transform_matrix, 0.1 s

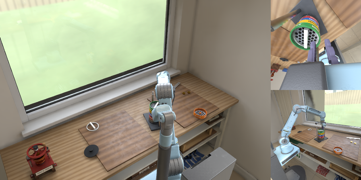R 507 -306 205, 0 1 -100, -62 -79 -1, 22. Base. Camera -527 651 1241, 68 -47 -56, -58 -82 -1
matrix: 0.788 -0.615 0.004 0.507 -0.615 -0.788 0.006 -0.306 -0.001 -0.007 -1.000 0.205; gripper: 0.022
base: 0.000 0.000 0.000

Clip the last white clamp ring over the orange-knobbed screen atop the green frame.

matrix: 0.828 -0.561 -0.001 0.531 -0.561 -0.828 0.008 -0.257 -0.005 -0.006 -1.000 0.203
